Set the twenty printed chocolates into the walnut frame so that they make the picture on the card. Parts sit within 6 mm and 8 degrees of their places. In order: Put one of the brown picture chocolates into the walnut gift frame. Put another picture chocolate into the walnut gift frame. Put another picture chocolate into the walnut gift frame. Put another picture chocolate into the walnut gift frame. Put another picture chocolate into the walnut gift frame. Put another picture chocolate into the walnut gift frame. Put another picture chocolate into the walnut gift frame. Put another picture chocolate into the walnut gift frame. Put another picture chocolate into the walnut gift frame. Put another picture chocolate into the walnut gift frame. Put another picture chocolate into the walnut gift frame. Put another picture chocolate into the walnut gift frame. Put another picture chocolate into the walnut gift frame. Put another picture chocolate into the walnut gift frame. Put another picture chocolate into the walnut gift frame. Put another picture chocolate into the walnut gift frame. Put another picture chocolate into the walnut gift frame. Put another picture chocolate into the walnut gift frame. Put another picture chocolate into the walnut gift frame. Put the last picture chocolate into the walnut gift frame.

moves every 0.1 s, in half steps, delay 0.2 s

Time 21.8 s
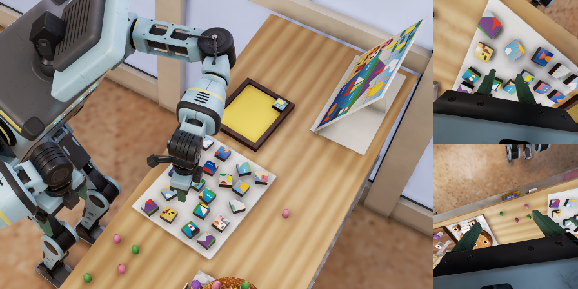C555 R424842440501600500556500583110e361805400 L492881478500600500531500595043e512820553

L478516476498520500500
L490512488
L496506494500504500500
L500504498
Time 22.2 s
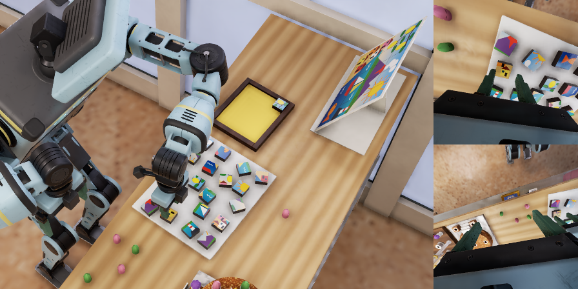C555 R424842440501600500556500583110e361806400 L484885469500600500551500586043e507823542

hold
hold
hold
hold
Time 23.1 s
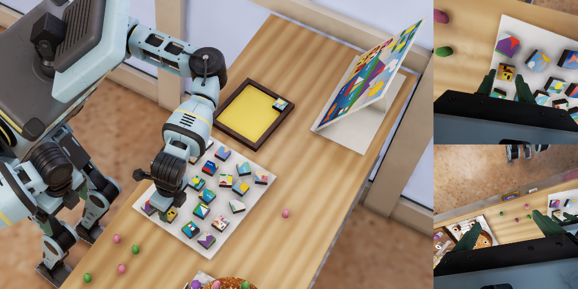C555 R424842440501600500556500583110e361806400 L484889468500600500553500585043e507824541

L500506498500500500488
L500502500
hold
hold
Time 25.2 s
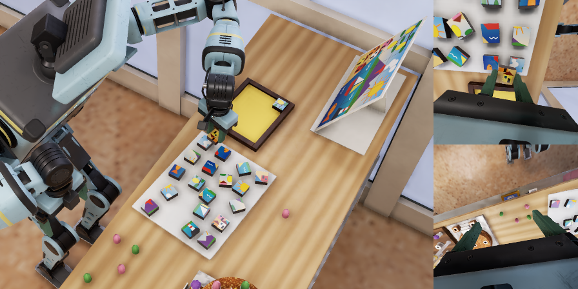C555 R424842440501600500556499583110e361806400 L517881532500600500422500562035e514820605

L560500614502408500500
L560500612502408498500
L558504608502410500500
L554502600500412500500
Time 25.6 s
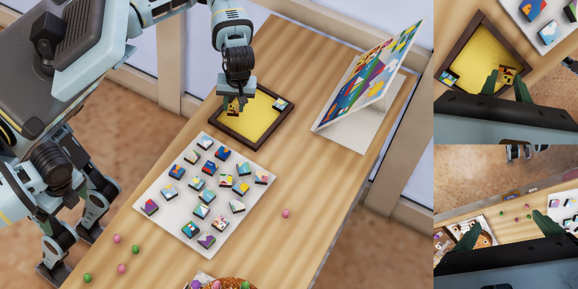C555 R424842440501600500556500583110e361805400 L530881557500600500400500498035e505824627

L546506586502418500500
L538510568502426498500
L526514548502444498500
L516514530502460500500
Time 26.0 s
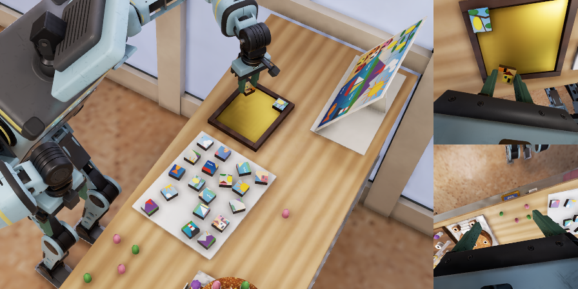C555 R424842440501600500556500583110e361805400 L540882577500600500422499438035e496829639

L510508516500476500500
L504504506500490500500
hold
hold
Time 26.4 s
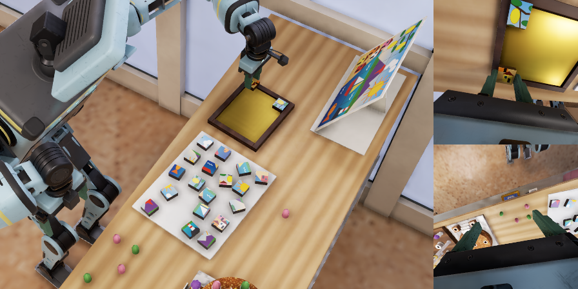C555 R424842440501600500556500583110e361805400 L543884584500600500441500419035e493830642

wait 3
L498504498
L496510498
L496510498
L498510500
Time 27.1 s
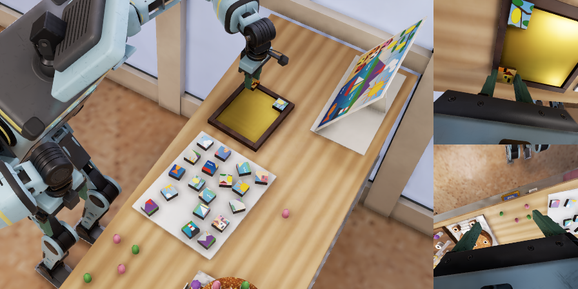C555 R424842440501600500556500583110e361805400 L543884584500600500441500419035e493831642

L500516500
L500520500
L500518504
L498514508
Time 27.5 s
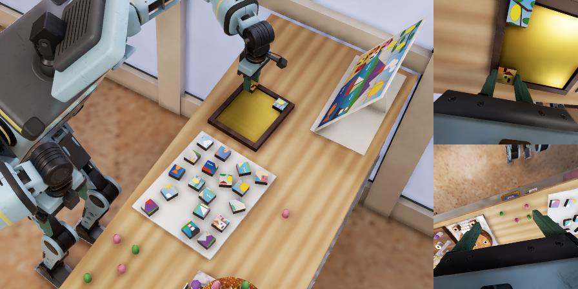C555 R424842440501600500556500583110e361805400 L543887583500600500441500419035e493831642

L498508506
L498504502500500500510
L500502500500500500508
hold
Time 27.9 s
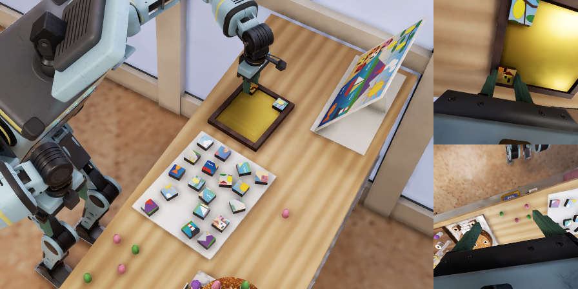C555 R424842440501600500556500583110e361805400 L543890584500600500441500419035e493832643

L500500500
L500498500
L500488500
L498476496
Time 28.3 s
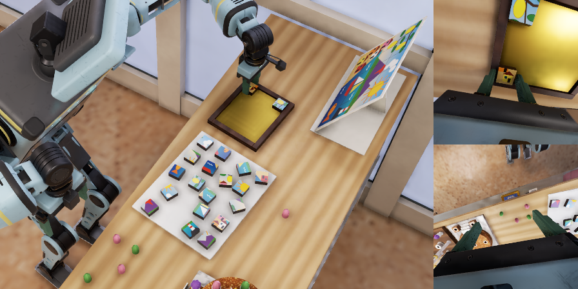C555 R424842440501600500556500583110e361805400 L543891584500600500441500419043e493832643

L494462470
Re498500500 L488454436500496500500e530476468
L480466400502486500500
L473484378502472500500
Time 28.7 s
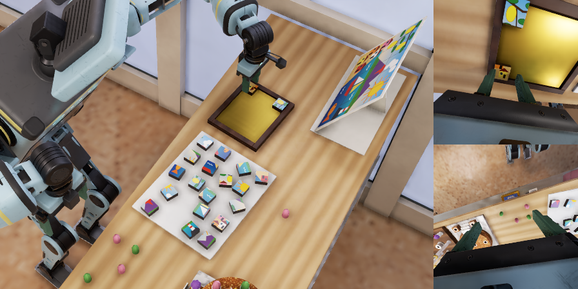C555 R424842440501600500556500583110e361805400 L542884580500600499441500419043e494831642

L469498366500460502500
L471500364500454500500
L471500364500450500500e548470394
L471502366500448500500
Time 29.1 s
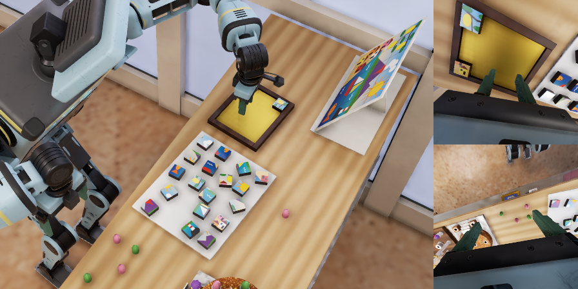C555 R424842440501600500556500583110e361805400 L537881553500600500462500408043e505824627

L471500366500446500500
L471500364498446500500
L471500364498448498500e513488372
L471500366500448498500e501486370
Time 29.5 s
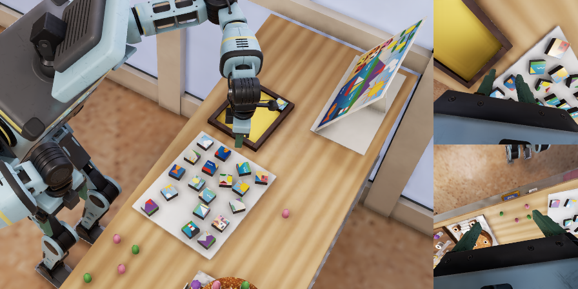C555 R424842440501600500556500583110e361805400 L531881523500600501500501400043e515819601

L471500366500448500500e491494370
L471502368500448500500e481502370
L473500372498448498500e471502376
L475502382498448498500e464504384
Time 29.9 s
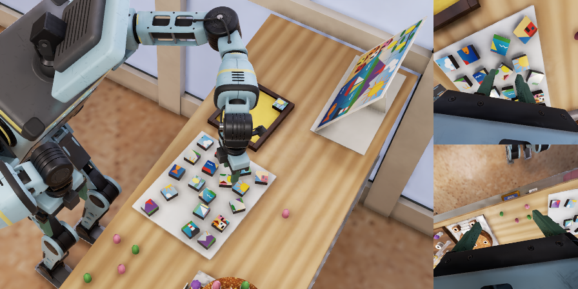C555 R424842440500600500556500583110e361805400 L525881494500600501539501408043e516817573

L480510402500452500500
L484516420500458500500
L490520446498468498500
L494520466498476498500
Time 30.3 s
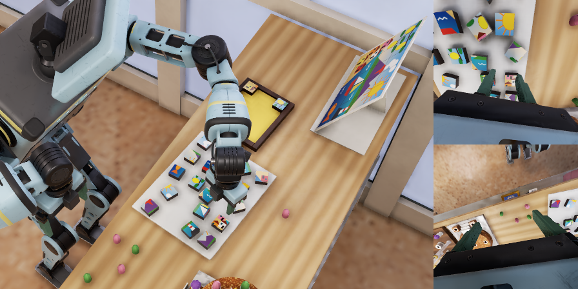C555 R424842440501600500556500583110e361805400 L520883470499600501570501428043e509819547

L500512484500486500500
L500506494500494500500
L500502498
hold
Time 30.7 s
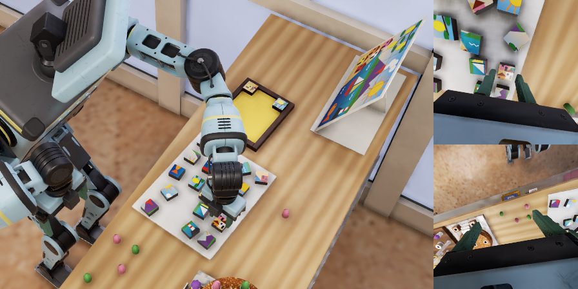C555 R424842440501600500556500583110e361805400 L519886463500600500580500440043e505822538

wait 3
L502508500
L502516500
L500522500
L500520500
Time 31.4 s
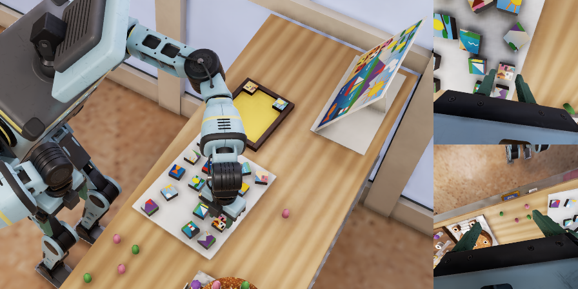C555 R424842440501600500556500583110e361805400 L519887463500600500580500440043e505823538

L500514500
L500506500500500500488
hold
hold
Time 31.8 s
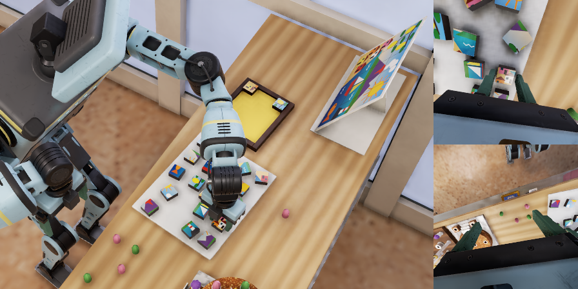C555 R424842440501600500556500583110e361805400 L519891463500600500580500440043e505825537

hold
L500498500
L500488500
L500476504
L506460524500502500500
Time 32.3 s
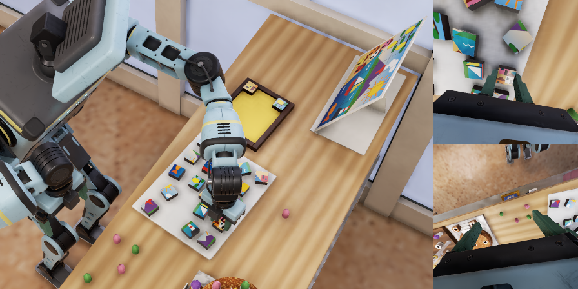C555 R424842440501600500556500583110e361805400 L519891463500600500580500440035e505825538

L516450552500504500500
L526460588500514500500
L534482616500526502500
L539494628500540502500
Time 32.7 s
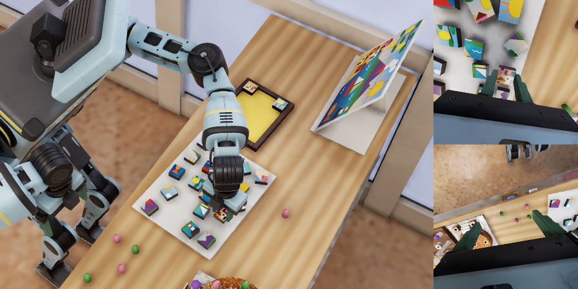C555 R424842440501600500556499583110e361805400 L521883468501600500579499439035e508820544

L537498630500548502500
L537500630502552500500e519498626
L537500630502552500500e508500620
L539500630500552500500e499502622
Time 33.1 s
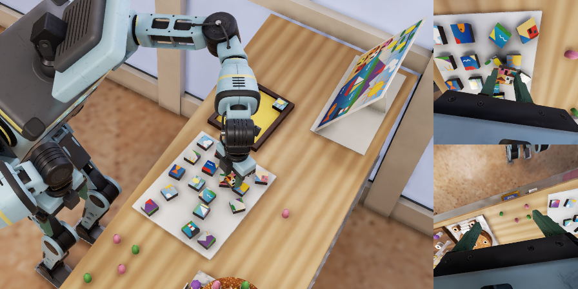C555 R424842440501600500556499583110e361805400 L528880495500600499560499420035e516817571

L539502630500552500500
L537500628500552500500
L537500630502552500500
L537500628502552500500
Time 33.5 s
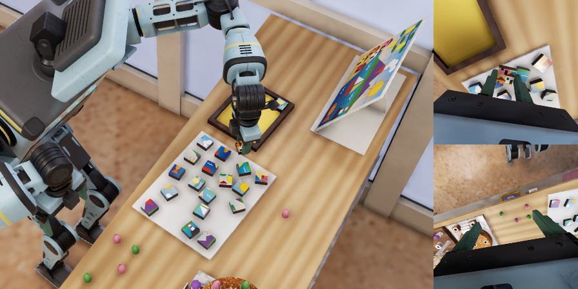C555 R424842440501600500556499583110e360805400 L536880523500600499524499403035e516818598

L537500626500552500500
L535500622500552502500
L534502614500552500500
L528508596502548500500
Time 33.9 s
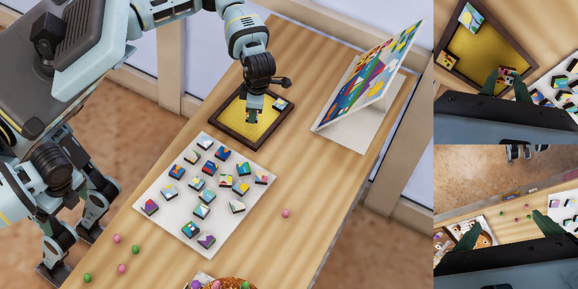C555 R424842440501600500556499583110e360805400 L543881551500600499485499401035e509823621

L522512576502542500500
L516514554500534500500
L510514534500524500500
L506510518500514500500
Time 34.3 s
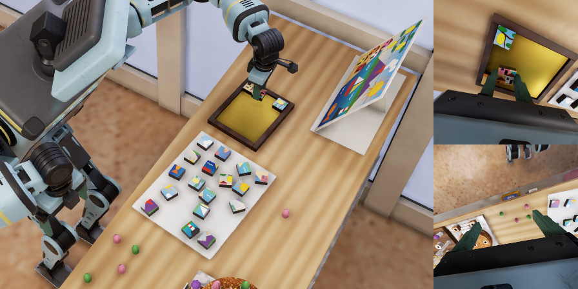C555 R424842440501600500556500583110e360805400 L549882573500600500452500413035e501827633

L502506508
hold
hold
hold
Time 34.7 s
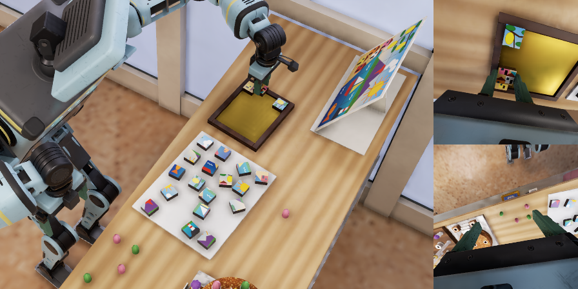C555 R424842440501600500556500583110e360805400 L550884578500600500441500419035e499828636

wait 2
L502508498
L502516498
L500520500
L500522502e500498502
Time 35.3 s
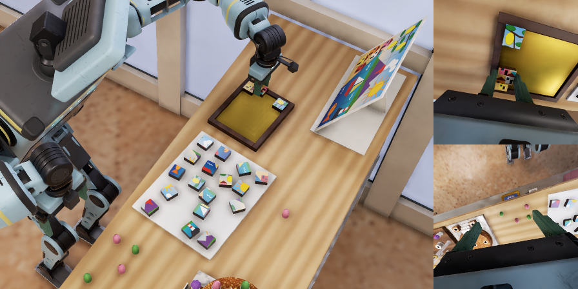C555 R424842440501600500556500583110e360805400 L550886578500600500441500419035e499829635

L498520504
L498514506
L498510506
L500504502500500500510
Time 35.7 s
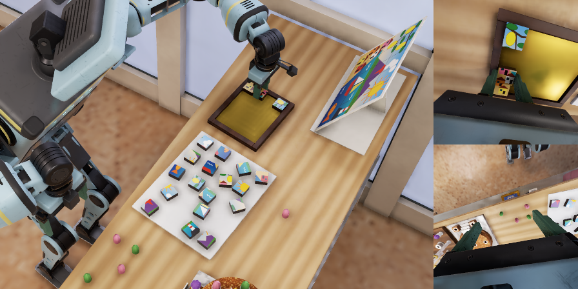C555 R424842440501600500556500583110e360805400 L550890578500600500441500419035e499829635

L500502500500500500508
hold
hold
L500498500
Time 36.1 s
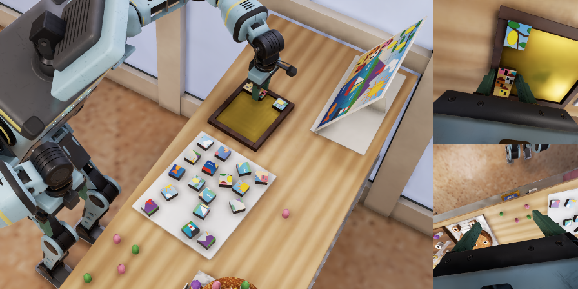C555 R424842440501600500556500583110e360805400 L550891579500600500441500419043e499829636

L500488500
L500476496
L498460470
L498452436500498500500
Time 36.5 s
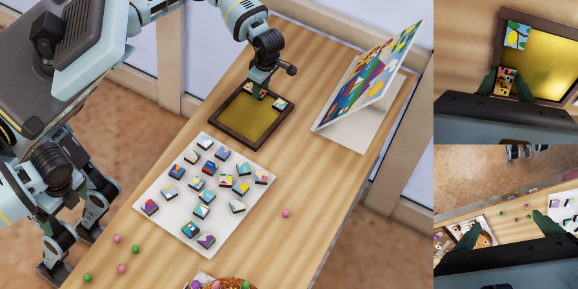C555 R424842440501600500556500583110e360805400 L550889579500600500441500419043e499829636

Re500500502 L498466400502492500500e542470434
L495486374502486500500e550466412
L495494364500480500500
L495498362500476500500
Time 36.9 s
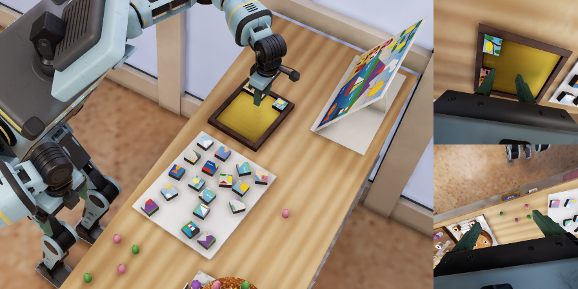C555 R424842440501600500556500583110e360805400 L550882562500600500445500417043e505825628

L493502362500474500500
L495502362500474500500
L495502370498474500500
L496504380498474498500e510496388
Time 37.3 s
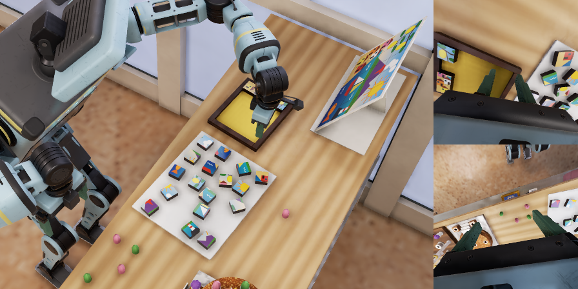C555 R424842440501600500556500583110e360805400 L549881532500600501461500408043e515821604

L496510398500476498500e500496402
L496516418500478498500
L498520444500482500500
L500518466498488500500
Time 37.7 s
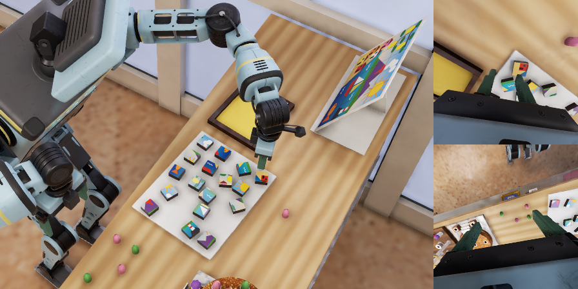C555 R424842440501600500556500583110e360805400 L549882508500600501479501402043e517820579

L500512482
L500506494500498498500
L500502498
L500502500500500500500
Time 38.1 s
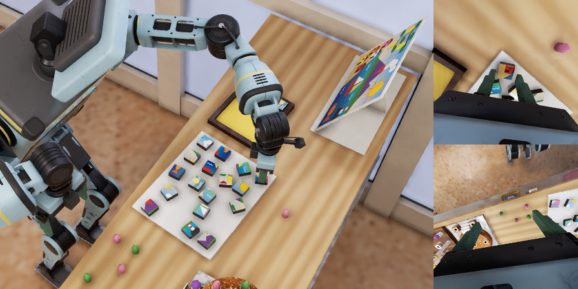C555 R424842440501600500556500583110e360805400 L549886501500600500487500401043e517822570

hold
L500500500
hold
hold
L500508502
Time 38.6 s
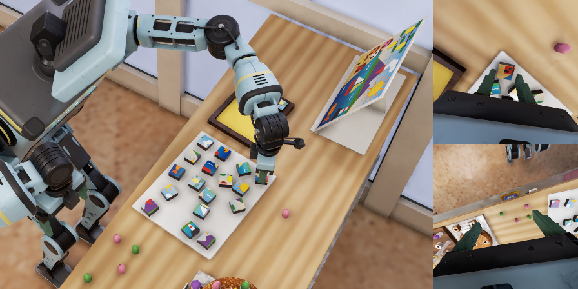C555 R424842440501600500556500583110e360805400 L549886501500600500487500401043e517822570

L500516502
L500522502500498500500
L500520500
L500512500
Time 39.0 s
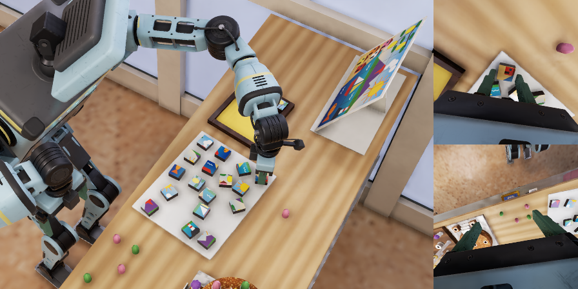C555 R424842440501600500556500583110e360805400 L549888501500600500487500401043e517823570

L500506500500500500488
hold
hold
hold
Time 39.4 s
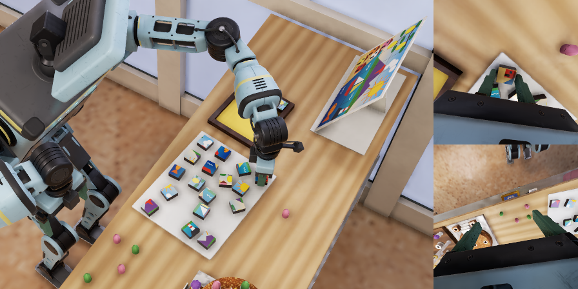C555 R424842440501600500556500583110e360805400 L549891501500600500488500401036e517825570

L500498500
L500490500
L500476504
L498458526
L494448554500496500500
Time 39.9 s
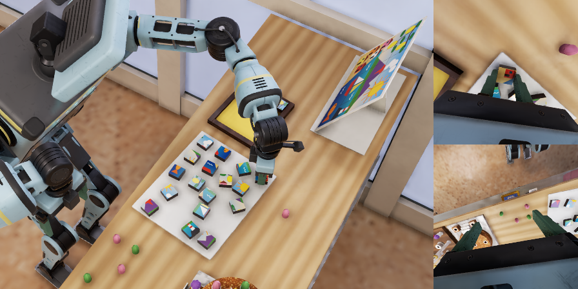C555 R424842440501600500556500583110e360805400 L549889501500600500488500401035e517824570

L488462592500484500500
L485482620500470502500
L485494634500456502500
L483498636502448502500e477500628
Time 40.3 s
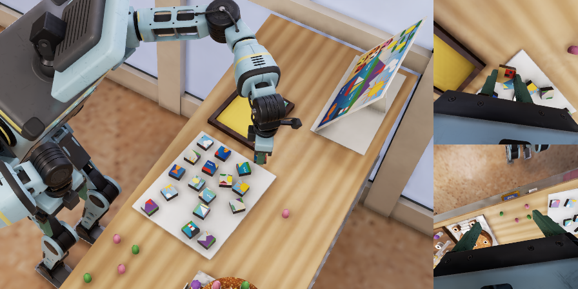C555 R424842440501600500556499583110e360805400 L547881516501600500496500400035e517819583

L483500634502444500500e467504624
L483500632502442500500e458516620
L483500628502442502500e450518612
L485504620500442502500
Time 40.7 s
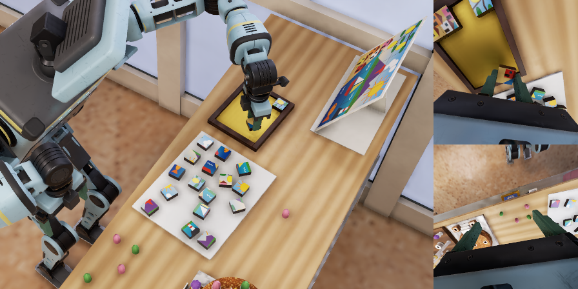C555 R424842440501600500556499583110e360805400 L542880545501600500534499406035e512820612

L486508602502446502500
L490514582502452500500
L494516558502464500500
L496514538500474500500
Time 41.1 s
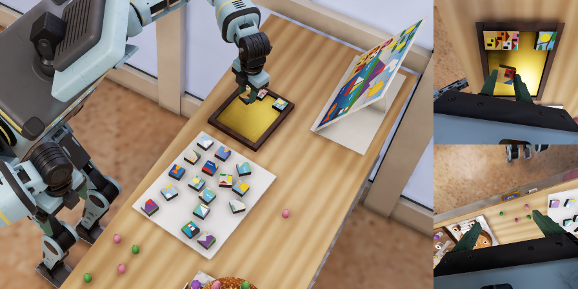C555 R424842440501600500556500583110e360805400 L538881569500600500569500428035e501825634

L498510518500484500500
L500506508
hold
hold
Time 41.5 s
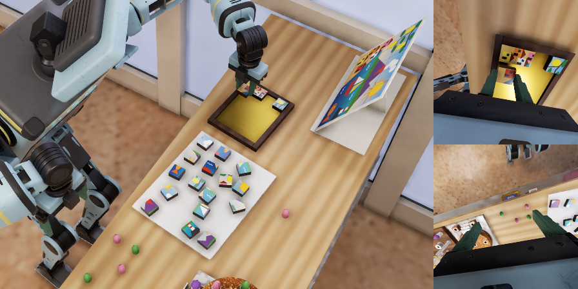C555 R424842440501600500556500583110e360805400 L538884576500600500581500441035e495829640

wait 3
L498506498500498500500
L498514498
L498522498
L500524500
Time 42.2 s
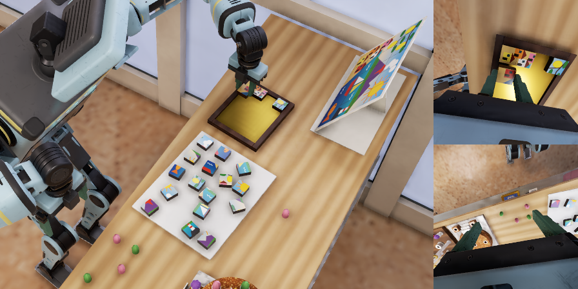C555 R424842440501600500556500583110e360805400 L537885576500600500581500442035e495829640

L500520504
L500514506
L498508506
L500504502500500500510
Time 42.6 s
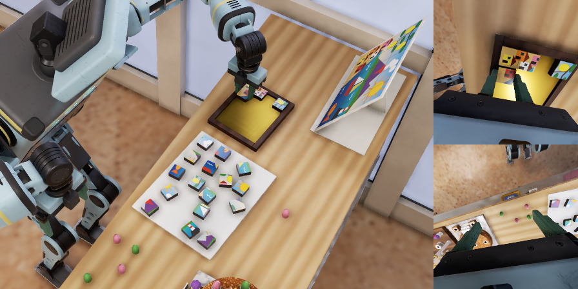C555 R424842440501600500556500583110e360805400 L537890576500600500581500442035e495830640

L500502500500500500508
hold
hold
L500498500
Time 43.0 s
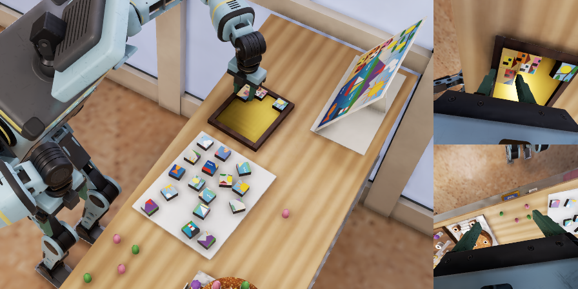C555 R424842440501600500556500583110e360805400 L537891576500600500581499442043e495830641

L500488500
L498476496
L490462474500502500500
L478454446502506500500
L466466414502522502500e540470448
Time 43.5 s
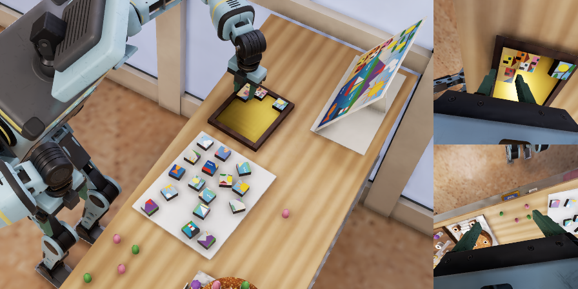C555 R424842440501600500556500583110e360805400 L537888576500600500581499442043e495830641

L458484390500540502500e550464428
L454496380500560500500e552466416
L451500380500572500500e550470404
L451502378498578502500e544472400
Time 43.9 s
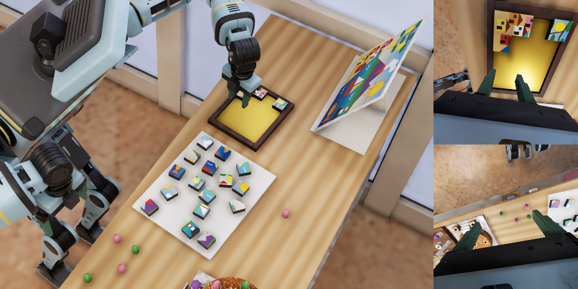C555 R424842440501600500556500583110e360805400 L531881559500600500571500429043e503824630

L451500380498578502500
L456502386498578500500
L458504394498578500500
L466510410498572500500
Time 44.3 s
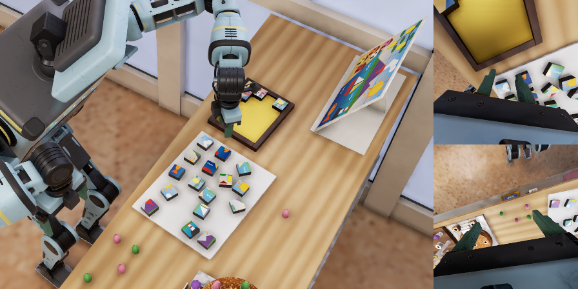C555 R424842440500600500556500583110e360805400 L521881532500600501521501402043e513818608

L472516428498562500500e508502428
L480520450498548500500e504504450
L488518470498536500500e502506470
L494514486500520500500e502508486
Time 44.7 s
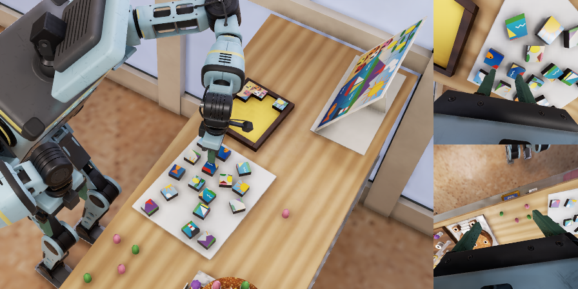C555 R424842440501600500556500583110e360805400 L513883512500600500468500405043e517817588

L500506494500508500500e500502490
hold
L500500500
hold
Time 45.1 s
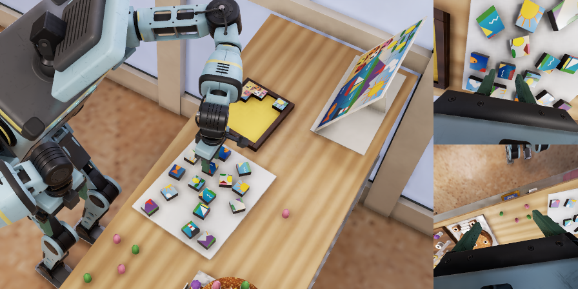C555 R424842440501600500556500583110e360805400 L512886508500600500451500413043e517818583

hold
L500500500
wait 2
L500508500500502500500
L498518500
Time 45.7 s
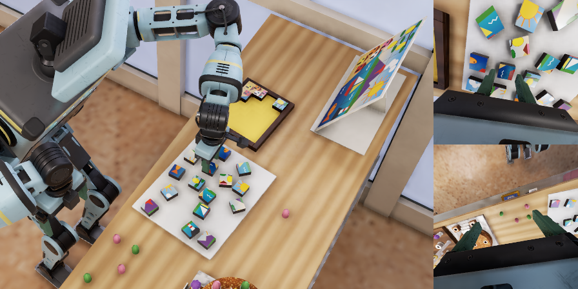C555 R424842440501600500556500583110e360805400 L512886508500600500451500413043e517818583

L498522500
L500520500
L500514500
L500506500500500500488
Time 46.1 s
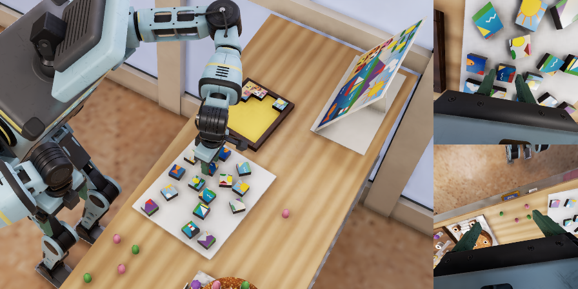C555 R424842440501600500556500583110e360805400 L511890508500600500450500413043e517820583

L500502500
hold
hold
L500498500
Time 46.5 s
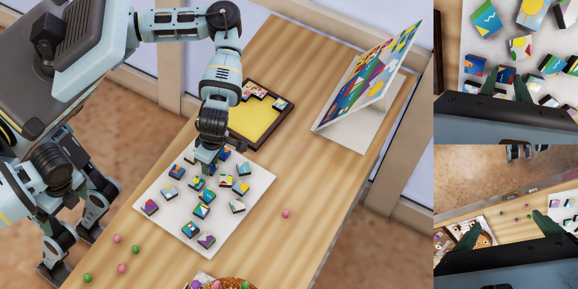C555 R424842440501600500556500583110e360805400 L511891508500600500450500413035e518821583

L500490500
L502476504
L510458526500498500500
L520448554500492500500
L532462590500472500500
